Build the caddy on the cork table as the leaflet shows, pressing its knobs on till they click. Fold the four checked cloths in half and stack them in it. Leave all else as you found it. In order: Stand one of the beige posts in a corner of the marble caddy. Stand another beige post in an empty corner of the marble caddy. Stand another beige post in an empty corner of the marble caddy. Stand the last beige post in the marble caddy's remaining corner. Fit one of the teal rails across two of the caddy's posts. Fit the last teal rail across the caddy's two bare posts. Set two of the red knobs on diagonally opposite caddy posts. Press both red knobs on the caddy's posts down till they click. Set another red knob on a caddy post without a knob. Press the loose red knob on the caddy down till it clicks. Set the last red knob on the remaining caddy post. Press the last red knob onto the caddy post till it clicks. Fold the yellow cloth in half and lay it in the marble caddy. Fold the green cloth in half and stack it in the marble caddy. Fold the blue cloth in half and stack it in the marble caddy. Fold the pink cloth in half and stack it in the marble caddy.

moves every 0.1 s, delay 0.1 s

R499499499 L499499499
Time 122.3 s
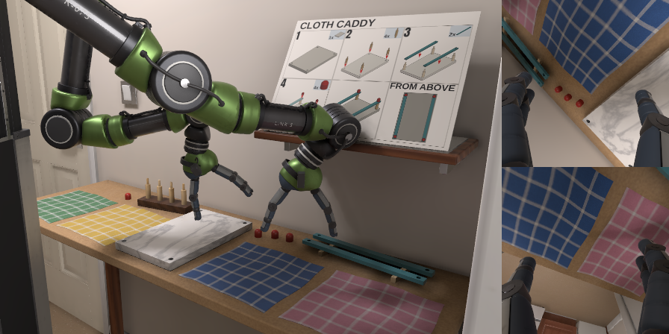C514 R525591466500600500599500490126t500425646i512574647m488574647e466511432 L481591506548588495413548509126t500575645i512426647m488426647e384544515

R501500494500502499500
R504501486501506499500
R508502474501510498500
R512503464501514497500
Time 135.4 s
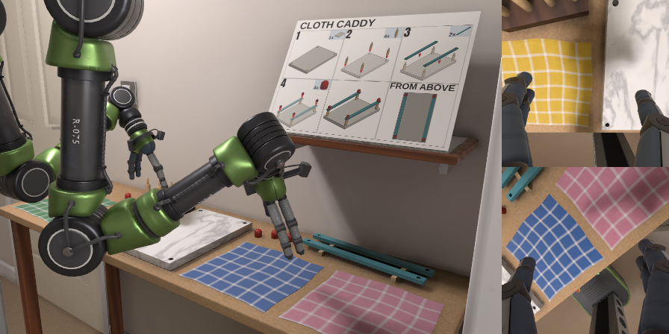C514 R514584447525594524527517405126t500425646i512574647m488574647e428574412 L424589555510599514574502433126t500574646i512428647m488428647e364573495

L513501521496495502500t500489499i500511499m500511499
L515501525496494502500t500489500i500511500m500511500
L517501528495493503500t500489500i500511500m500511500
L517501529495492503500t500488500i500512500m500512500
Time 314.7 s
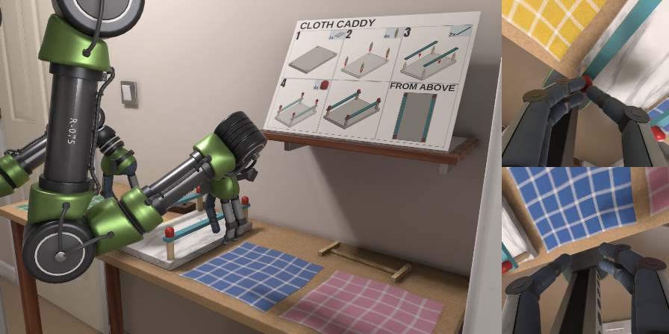C514 R484591458502599513560509421034t500474646i512525647m488525647e423572403 L414596516500600501600500492001t500510645i512492647m488492646e338573464

L500502500
L500504500
L500506500
L499506500
L499506500
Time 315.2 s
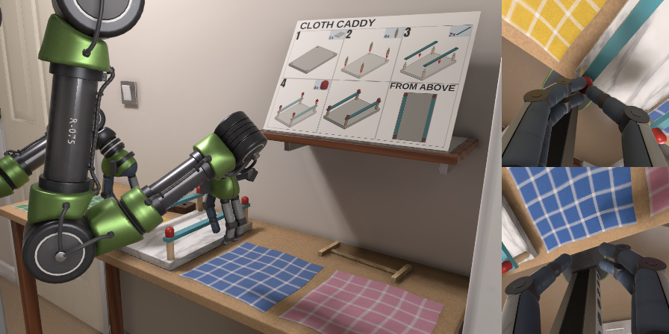C514 R484591458502599513560509421034t500474646i512525647m488525647e423572403 L415598516500600501600500492000t500509645i512492647m488492646e337573464

L499507500t500499501m500501500
L499508500m500502500
L499509500m500504500
L499510500m500506499
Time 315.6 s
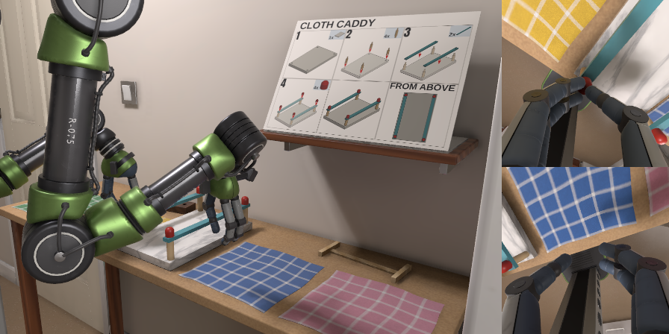C514 R484591458502599513560509421034t500474646i512525647m488525647e423572403 L415598516500600501600500492001t500508645i512491647m488490647e337572463

L499510500t500501502i500503499m500508498
hold
hold
hold
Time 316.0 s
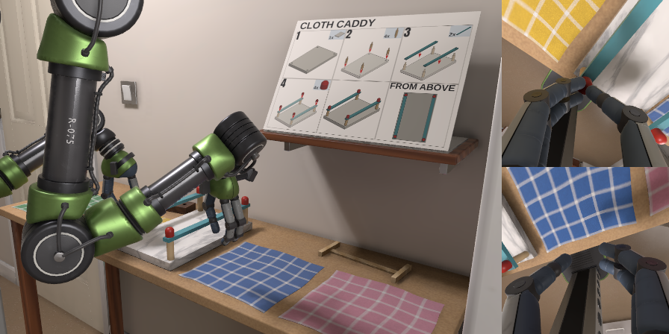C514 R484591458502599513560509421034t500474646i512525647m488525647e423572403 L415598516501600501600499492001t500509646i512492647m488491647e337572463

L498507500t500500499i500501500
L498503500t500500498
L498500500t500499497i500501499
L499498501t500498497m500505498
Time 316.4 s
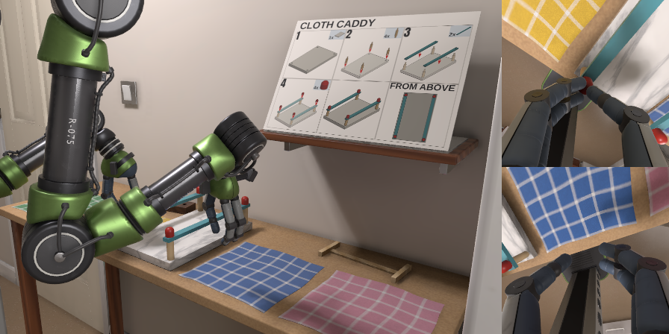C514 R484591458502599513560509421034t500474646i512525647m488525647e423572403 L415598516500600501600500492001t500510645i512492647m488492647e337572463

L500497500t500496498m500504499
Lt500495500m500503499
Lt500500503i500499501
Lt500500504
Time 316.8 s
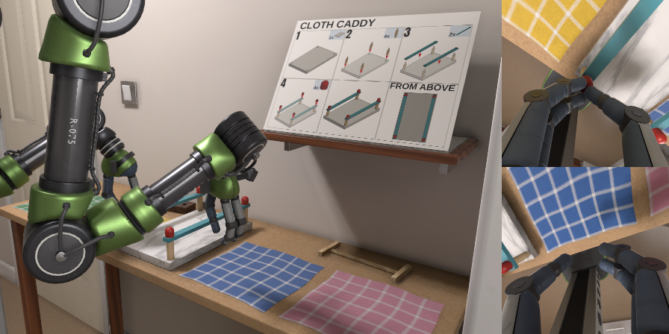C514 R484591459502599513560509421034t500474646i512525647m488525647e423573403 L415597516500600501600500492000t500507644i512493646m488494647e337573463

Lt500503504
Lt500503502
Lt500503500
Lt500506498i500495500m500492501
Lt500514497i500488500m500485500
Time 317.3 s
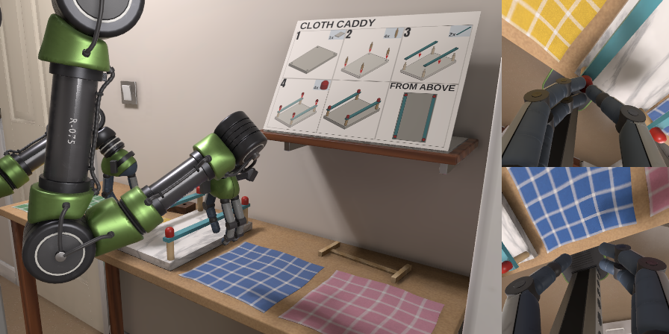C514 R484591458502599513560509421034t500474646i512525647m488525647e423572403 L415597516500600501600500492000t500510647i512492647m488495646e337573464

Lm500484500
Lt500508500m500490500
Lt500502500
hold
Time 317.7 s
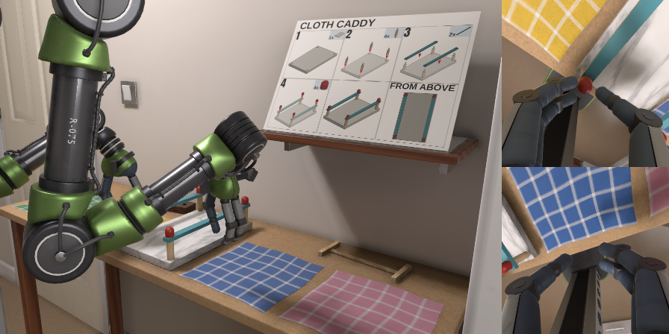C514 R484591458502599513560509421034t500474646i512525647m488525647e423572403 L415597516500600501600500492024t500522645i512481647m488481646e337573464

Lt500499500
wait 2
L500503500
L500506500
L500509500
L500509499
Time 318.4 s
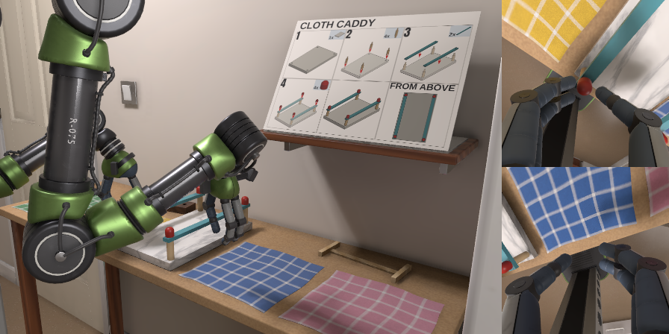C514 R484591458502599513560509421034t500474646i512525647m488525647e423572403 L415599516500600501600500492025t500522645i512480647m488480647e337572463

L500510499
L500509499
L500507499
hold
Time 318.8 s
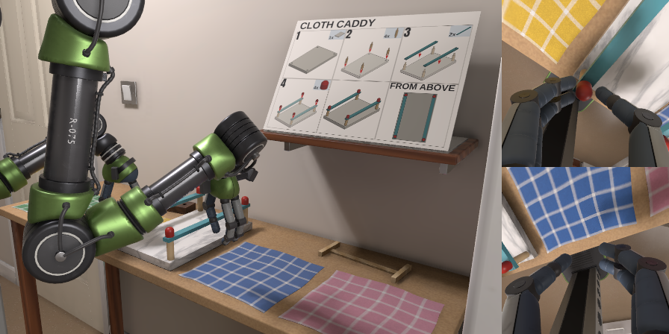C514 R484591458502599513560509421034t500474646i512525647m488525647e423572403 L415602516500600501600500492025t500522645i512480647m488480647e336572463

hold
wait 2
Lt500496500i500506500m500505500
hold
Lt500496500i500506500m500505500
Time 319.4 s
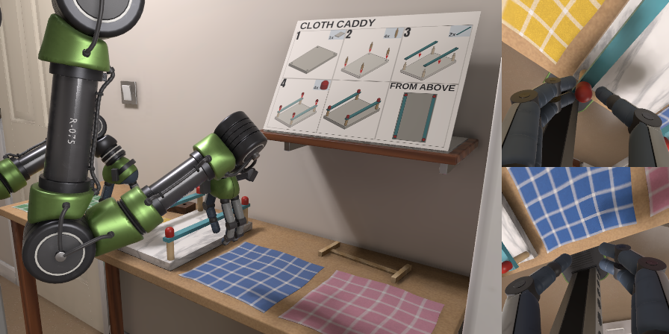C514 R484591458502599513560509421034t500474646i512525647m488525647e423572403 L415602516500600501600500492024t500521645i512481647m488480647e336572463

Lt500496500i500506500m500505500
Lt500496500i500506500m500505500
Lt500501500i500503500m500501500
Lt500496498i500504498m500504498
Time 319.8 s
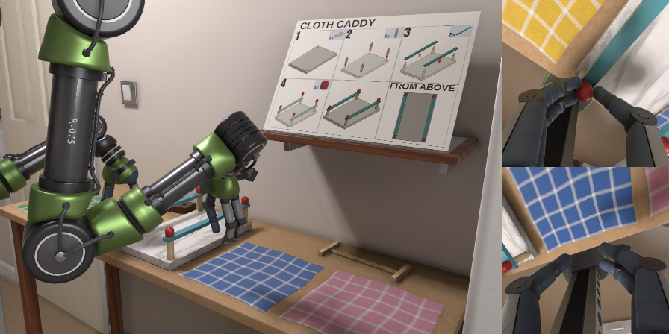C514 R484591458502599513560509421034t500474646i512525647m488525647e423572403 L415602516500600501600500492014t500517646i512487648m488485647e336572463

Lt500490496i500507496m500507497
Lt500486494i500509495m500509496
Lt500487495
Li500509496m500509496
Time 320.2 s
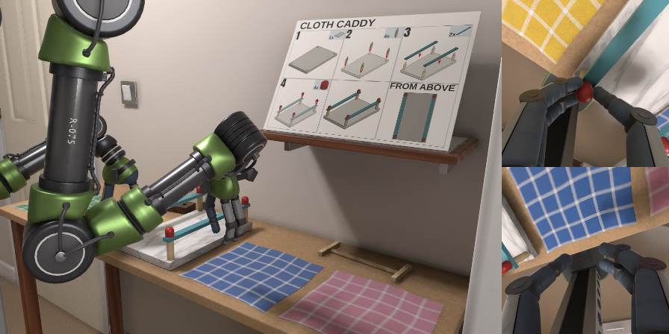C514 R484591458502599513560509421034t500474646i512525647m488525647e423572403 L415602516500600501600500492012t500516645i512488646m488487646e336572463

Lm500509497
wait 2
L500498500
L500497500
L500496500
L500496499
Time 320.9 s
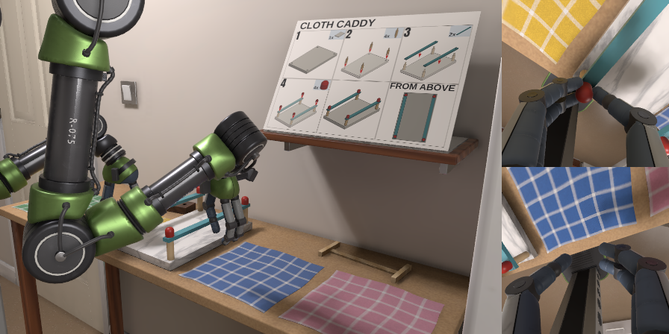C514 R484591458502599513560509421034t500474646i512525647m488525647e423572403 L415602516500600501600500491011t500516645i512488646m488487646e336572463

hold
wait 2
L499499500
hold
hold
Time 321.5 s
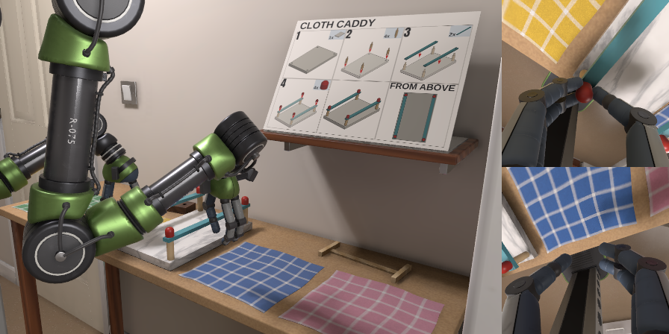C514 R484591459502599513560509421034t500474646i512525647m488525647e423572403 L415601516500600501600500492011t500516645i512488646m488487646e336572463

L500501499
L500503499
L500504499
L499504499
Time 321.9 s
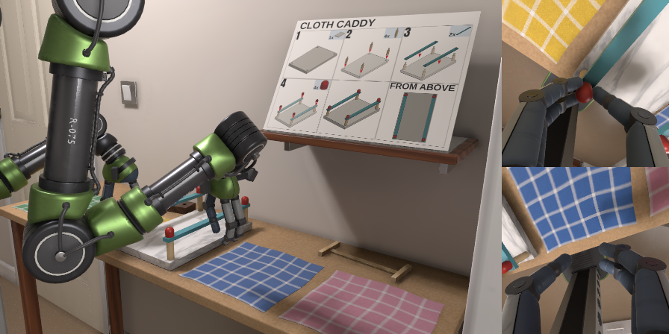C514 R484591459502599513560509421034t500474646i512525647m488525647e423572403 L415602516500600501600500492011t500516645i512488646m488487646e336572463

hold
hold
L500500500
hold
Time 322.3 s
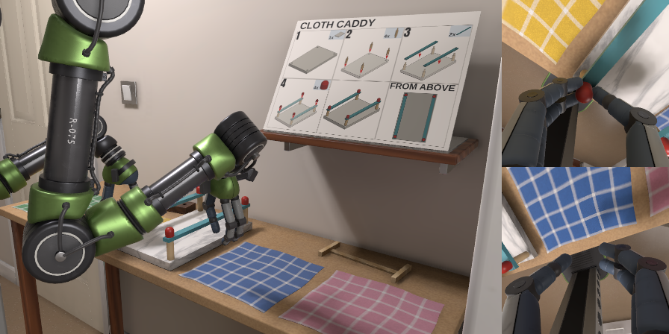C514 R484591458502599513560509421034t500474646i512525647m488525647e423572403 L415603516500600501600500492011t500516644i512488646m488487646e336572462

hold
Lt500494498i500505499m500505499
Lt500501500i500501500m500501500
Lt500502500i500499500m500499500
Lt500503500i500497500m500497500
Lt500503500i500496500m500495500
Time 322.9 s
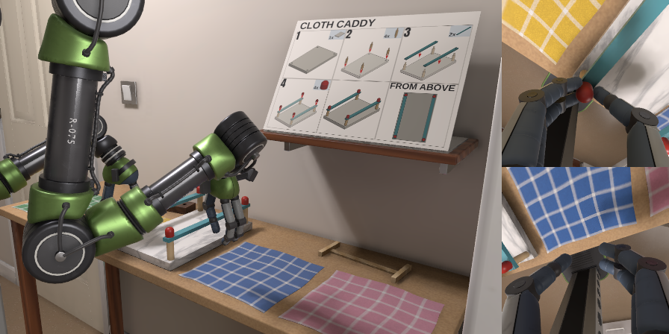C514 R484591458502599513560509421034t500474646i512525647m488525647e423572403 L415603516500600501600500492015t500518645i512487647m488486646e336572463

Lt500508500i500489500m500490500
Lt500507500i500489499m500488500
Li500492500m500489501
Li500496500
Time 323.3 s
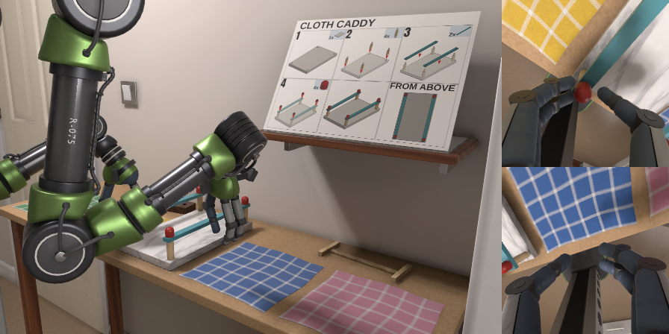C514 R484591458502599513560509421034t500474646i512525647m488525647e423572403 L415603516500600501600500492031t500525645i512477646m488476646e336572463

Lm500499500
Lt500500501m500502500
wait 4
R499498500 L499498499
R499492500e500493500 L499492499e500493500
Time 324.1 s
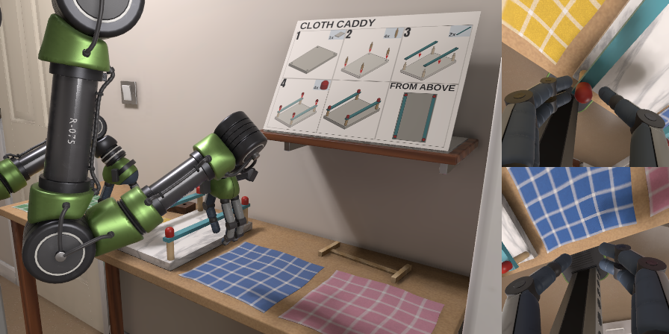C514 R484591458502599513560509421034t500474646i512525647m488525647e423572403 L415603516500600501600500492034t500526646i512475646m488474647e336572462

R499484499e500484500 L500484499e500484500
R500475499e500477501 L500475500e501477501
R500468499e502474502 L500468500e502474502
R500468500e502473501 L499468500e502473501
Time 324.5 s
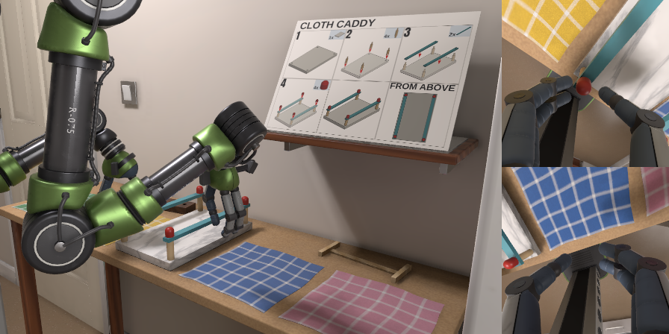C514 R484585458502599513560509421034t500474646i512525647m488525647e423569403 L415597516500600501600500491034t500526646i512475646m488475647e336568463

R499469500e501473501 L500469499e501473501
R499473500e500473500 L500472499e500473500
R499473499e500473500 L500473499e500473500
R500473499e500473500 L499473500e500473500
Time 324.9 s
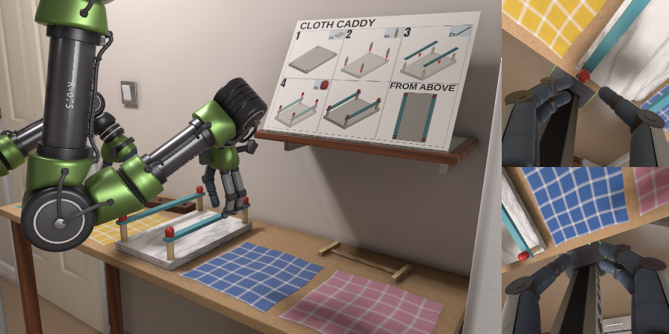C514 R484575459502599513560509421034t500474646i512525647m488525647e424560404 L415587516500600501600500492034t500526646i512475646m488475647e337559463

R500472499e500473500 L499473500e500473500
R500475499e499473500 L499475500e500473499
R499481499e496473498 L499481499e499474498
R499489500e496482498 L499489499e498482498
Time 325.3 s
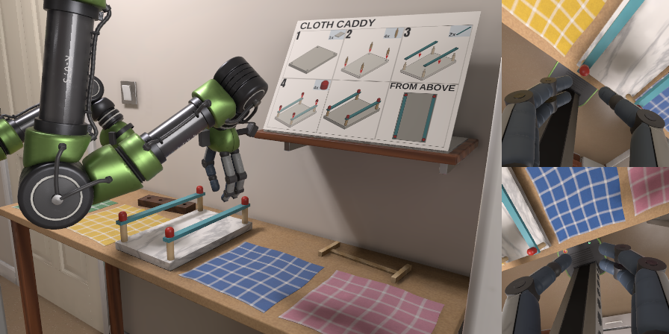C514 R484566458502599513560509421034t500474646i512525647m488525647e424551404 L415578516500600501600500492034t500526646i512475646m488475647e337550463

hold
hold
hold
R500499499 B500501500
B502509500
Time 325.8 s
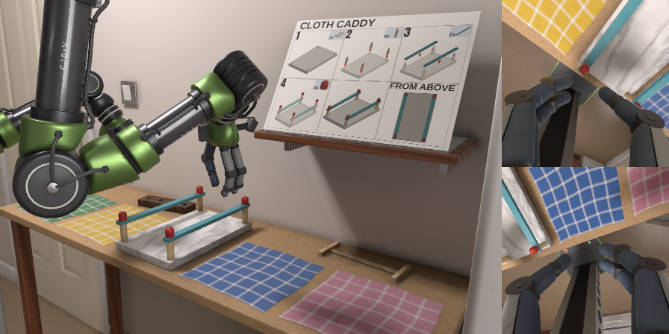C514 R484565459502599513560509421034t500474646i512525647m488525647e423546403 L415577516500600501600500492034t500526646i512475646m488475647e336546462

B505523499
B508538498
B510548497
B511554497
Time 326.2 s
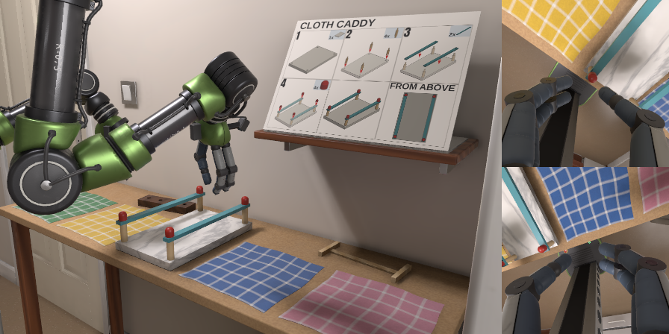C514 R478565466502599513560510421034t500474646i512525647m488525647e417546410 L408576524499600501600501491034t500526646i512475646m488475647e330546469

B511555498
B510550498
B508539498
B505526498
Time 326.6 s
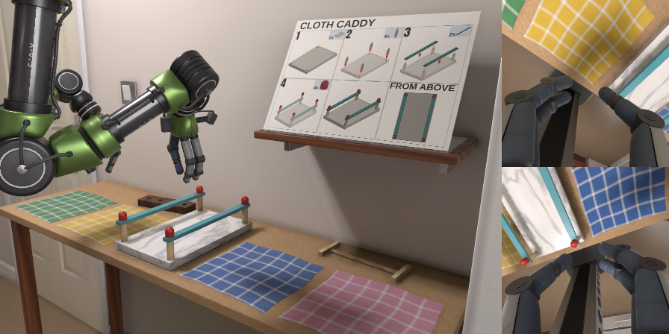C514 R460564484502599512560509420034t500474646i512525647m488525647e401546427 L392577542500600500600500490034t500526646i512475646m488475647e315546487

hold
hold
hold
hold
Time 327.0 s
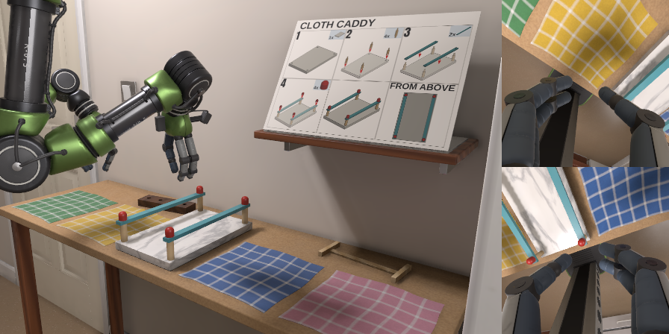C514 R459565486502599513559509420034t500474646i512525647m488525647e397546432 L390576544500600501600500490034t500526646i512475646m488475647e310546492

hold
hold
hold
hold
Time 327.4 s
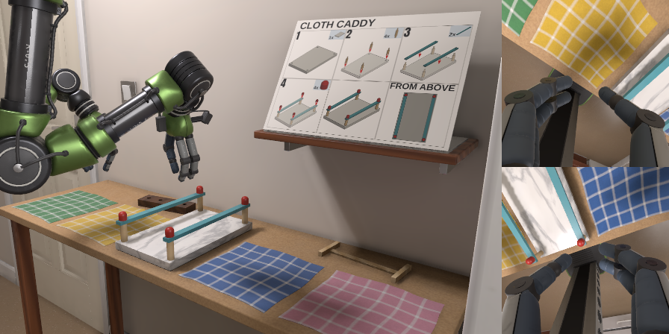C514 R459564486502599513559509420034t500474646i512525647m488525647e397546431 L390577545500600501600500490034t500526646i512475646m488475647e310546492

hold
L501499498
hold
hold
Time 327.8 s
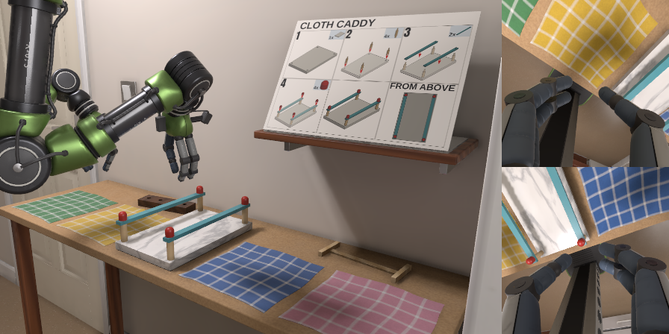C514 R459564486502599513559509420034t500474646i512525647m488525647e397546432 L390576544500600501600500490034t500526646i512475646m488475647e310546492

hold
R494503504499499500500t500499500i500501500m500501500 L502501505500502499500t500501500i500499500m500499500
R489506507499498500500 L505503510499504499500
R484510511498497500500 L509505516499507498500
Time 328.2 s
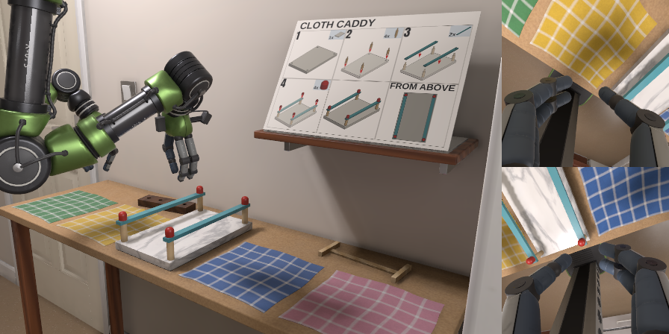C514 R458565486502599512560509420035t500474646i512525647m488525647e397546431 L390577545500600501599500489035t500526646i512475646m488474647e311546492

R481512513498497500500 L511506521499509498500i500499500
R477515517497496500500 L513508525499510497500
R473517520496496500500 L515508530499512496500
R468520524496495500500 L518510535498514496500
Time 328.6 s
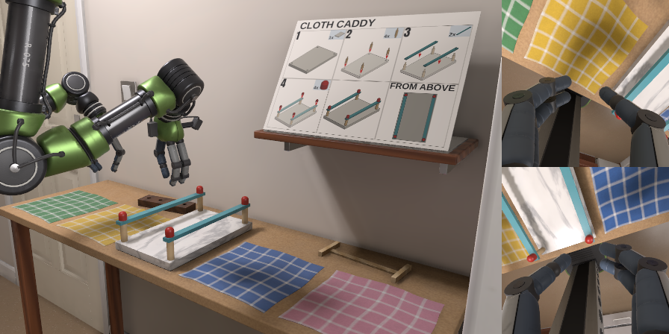C514 R452569491502600509563506422036t500473646i512526647m488526647e395545427 L394579552503600499598497479036t500527646i512474647m488474647e317547496

R463523527495494501500 L521512540498516495500
R458526531495493501500 L524514545498518495500
R454526533495492501500 L525516547498520495500
R451523536496492501500 L524522545498519496500
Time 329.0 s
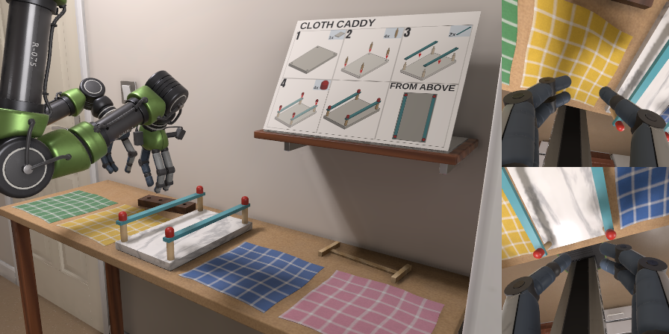C514 R439577500501600503568501427036t500473646i512526647m488526647e399545421 L402583565507600495592491461036t500527646i512474647m488474647e328549507

R450519537498493501500 L520530540499517497500
R448515538500494501500 L515538530501512500500
R447513537501494501500 L510543521503508503500
R447511537501494501500 L507542513505504504500
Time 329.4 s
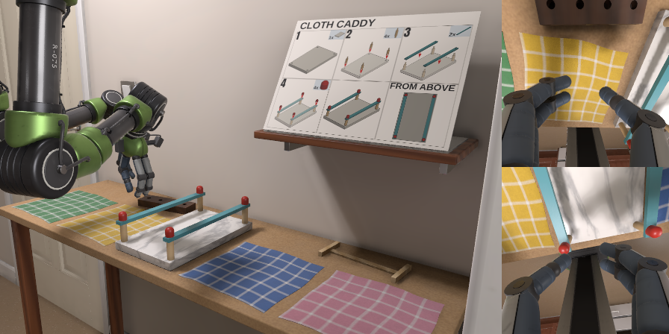C514 R423584513501600499574499432036t500473646i512526647m488526647e409546421 L409594579508599493583489445036t500527646i512474647m488474647e338547521

R447510537501494501500 L505539510505503504500
R448511538501495501500 L504533507504502503500
R449514538501495501500 L503528506503502503500
R451522536501496501500 L502523505503502503500
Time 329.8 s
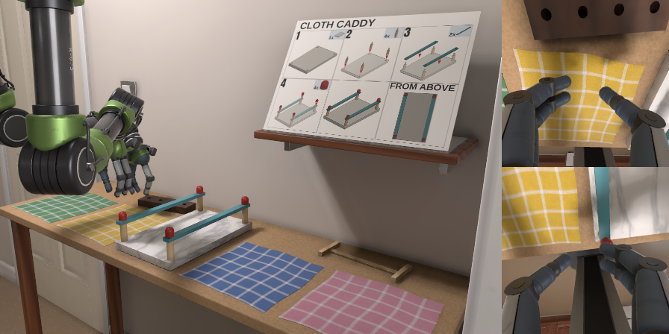C514 R406588526501600499578499437036t500473646i512526647m488526647e415548429 L410607582504600497581495442036t500527646i512474647m488474647e342546525

R455529533501497501500 L501520504
R461535527 L501517503502501502500
R468538523 L501513502
R474536518 L501508501501501501500
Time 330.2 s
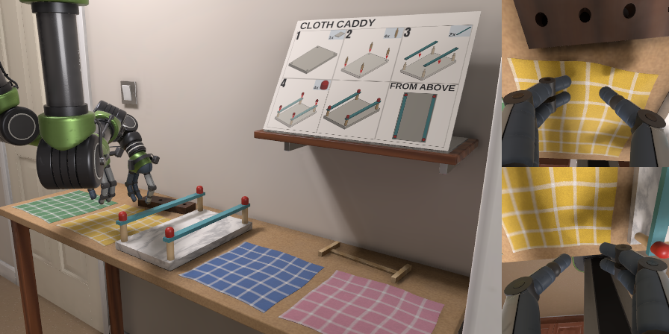C514 R392598536500600499580499440036t500473646i512526647m488526647e416549440 L411614584501600499580499441036t500527646i512474647m488474647e344545527

R479532515 L500504499
R483527513 L500501499
R485524510
R487519509
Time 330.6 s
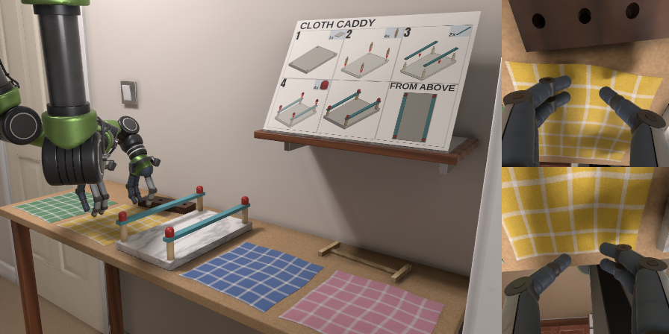C514 R385609542500600500580500440036t500473646i512526647m488526647e415548446 L411616584500600500580500440036t500527646i512474647m488474647e344545528

R489516507
R491513506
R492511505
R495507502500500500500
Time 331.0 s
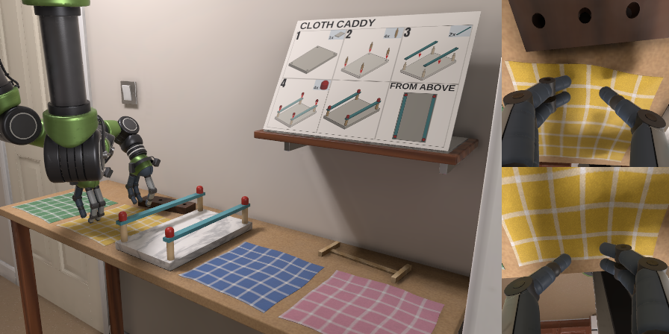C514 R381614545500600500580500440036t500473646i512526647m488526647e414548450 L411616584500600500580500440036t500527646i512474647m488474647e344545528

hold
R499501500
hold
hold
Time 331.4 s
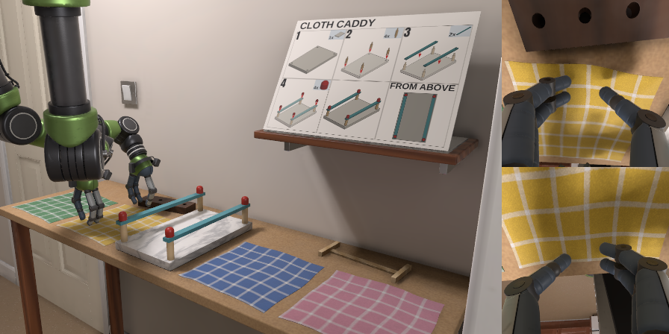C514 R380616545500600500580500440036t500473646i512526647m488526647e413548451 L411616584500600500580500440036t500527646i512474647m488474647e344545528

R500499499
hold
hold
R501499498 L501499499
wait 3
